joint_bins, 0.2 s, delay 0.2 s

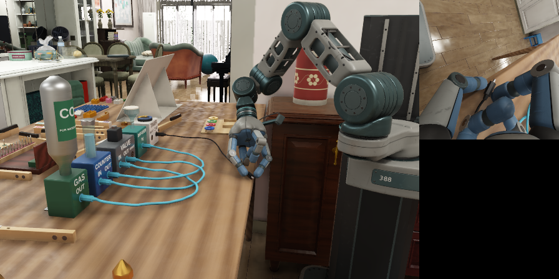R joints 29 95 43 106 -53 61 -33, 220 -345 16, 66 28 -70, 56 -81 21, 17, tips 0 -18 157, 21 0 125, 0 18 157, 24 0 98. Torso joints 520. Base. Camera 1103 -115 380, -89 -35 -29, -37 93 0

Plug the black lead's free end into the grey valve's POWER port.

126 133 129 130 127 125 120 26 128 128 128 128 128 128 128 128 128 128 128 128 128 128 128 128
